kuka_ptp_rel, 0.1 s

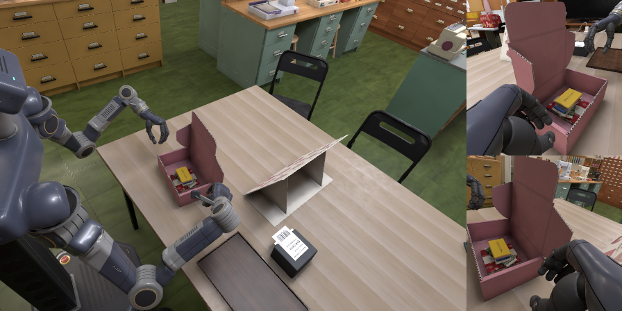R joints 48 48 -41 84 81 -89 -18, 515 -189 142, -17 47 -87, 78 61 18, 31, tips 15 24 125, 21 69 125, 4 69 126, -12 70 122, -27 72 109. L joints 49 35 -32 93 77 -96 -14, 466 185 126, -19 -57 -80, -83 53 -18, 10, tips 15 -36 123, 21 -60 125, 4 -62 125, -12 -63 122, -28 -65 109. Torso joints 466. Base. Camera 197 -702 992, 43 55 -71, 85 -52 11

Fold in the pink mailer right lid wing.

R: PTP_REL {A1 -0.53, A2 -0.06, A3 1.00, A4 -2.04, A5 0.44, A6 1.25, A7 1.65}
R: GRIP(30.8)
L: PTP_REL {A1 -1.22, A2 0.58, A3 -1.13, A4 1.03, A5 -1.01, A6 -0.02, A7 -1.60}
L: GRIP(15.3)
